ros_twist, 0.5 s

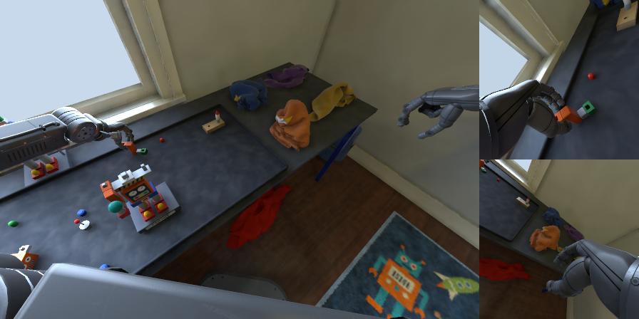R 498 -316 283, 0 0 -100, 86 50 0, 31, tips 13 18 105, 20 61 106, 5 61 106, -8 34 56, -18 33 50. L 529 488 63, 0 -1 -100, -99 -16 0, 29, tips 13 -18 104, 20 -60 105, 5 -60 105, -9 -34 55, -18 -33 49. Base. Camera 153 30 555, 59 7 -80, 14 -99 1

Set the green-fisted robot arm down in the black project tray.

right_twist: {linear: {x: 0.000, y: 0.000, z: 0.000}, angular: {x: 0.00, y: 0.00, z: 0.00}}
right_gripper: {position: 0.031}
right_thumb: {thumb_x: 0.000, thumb_y: 0.000, thumb_z: 0.000}
right_index: {index_x: 0.000, index_y: 0.000, index_z: 0.000}
right_middle: {middle_x: 0.000, middle_y: 0.000, middle_z: 0.000}
right_ring: {ring_x: 0.000, ring_y: 0.000, ring_z: 0.000}
right_little: {little_x: 0.000, little_y: 0.000, little_z: 0.000}
left_twist: {linear: {x: 0.000, y: -0.001, z: -0.001}, angular: {x: 0.00, y: 0.00, z: 0.00}}
left_gripper: {position: 0.014}
left_thumb: {thumb_x: 0.000, thumb_y: -0.012, thumb_z: 0.000}
left_index: {index_x: 0.000, index_y: 0.010, index_z: 0.000}
left_middle: {middle_x: 0.000, middle_y: 0.012, middle_z: 0.000}
left_ring: {ring_x: 0.000, ring_y: 0.000, ring_z: 0.000}
left_little: {little_x: 0.000, little_y: 0.000, little_z: 0.000}
cmd_vel: {linear: {x: 0.000, y: 0.000}, angular: {z: 0.000}}
